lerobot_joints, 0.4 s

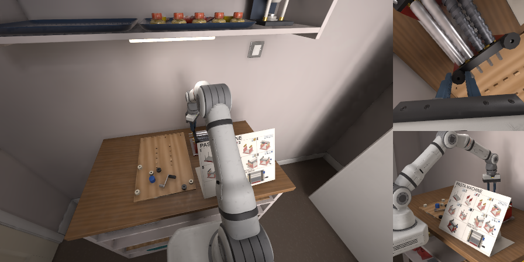R joints -2 47 75 0 58 124, 713 24 998, 0 0 -100, -85 53 0, 26. Torso joints 569. Base. Camera 7 134 1608, 73 -14 -67, -18 -98 0
{"j1.pos": -2.2, "j2.pos": 47.2, "j3.pos": 74.6, "j4.pos": -0.2, "j5.pos": 58.5, "j6.pos": 124.4, "grip.pos": 24, "t1.pos": 569.1, "forward.pos": 0.0, "left.pos": 0.0, "turn_left.pos": 0.0}

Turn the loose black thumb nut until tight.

{"j1.pos": -2.3, "j2.pos": 46.9, "j3.pos": 74.8, "j4.pos": -0.3, "j5.pos": 58.1, "j6.pos": 166.8, "grip.pos": 0, "t1.pos": 569.3, "forward.pos": 0.1, "left.pos": 0.0, "turn_left.pos": 0.0}
